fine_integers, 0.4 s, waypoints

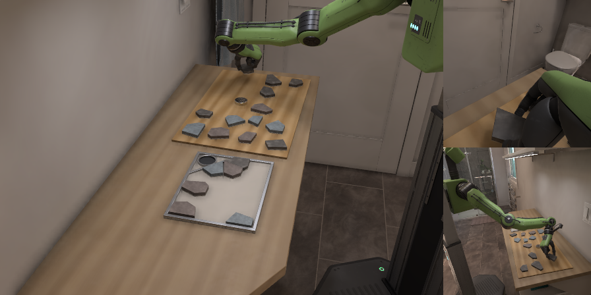R 334 -665 63, -1 -43 -90, -100 -4 3, 23, tips 15 20 124, 15 72 125, 6 44 63, -10 43 56. Base. Camera 804 910 732, -20 -83 -53, -97 23 1
33419,-66506,6309,20089,-19242,4245,2258,1532,2047,12410,1495,7165,12521,623,4447,6296,-1029,4305,5556,0,0,0

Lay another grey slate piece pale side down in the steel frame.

37406,-64668,7512,24587,-13520,5733,751,1614,3777,12030,1730,5506,12079,624,4473,6283,-1027,4324,5529,-1,0,2
